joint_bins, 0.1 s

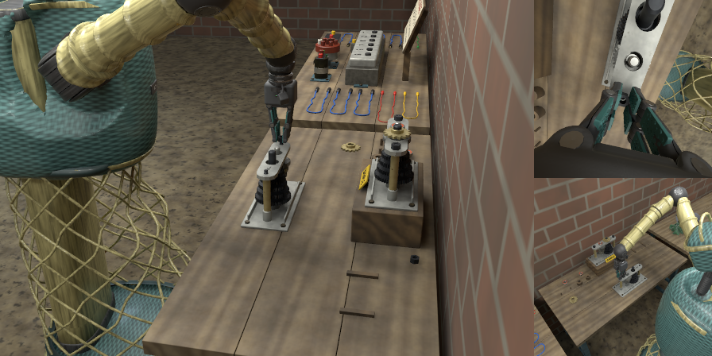R joints 124 33 52 127 -75 -61 -2, 563 -73 172, -1 0 -100, -99 15 1, 15. Torso joints 648. Base. Camera 663 -1577 784, -8 89 -44, 100 8 -3

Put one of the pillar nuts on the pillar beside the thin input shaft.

128 128 128 128 127 128 128 0 128 128 128 128
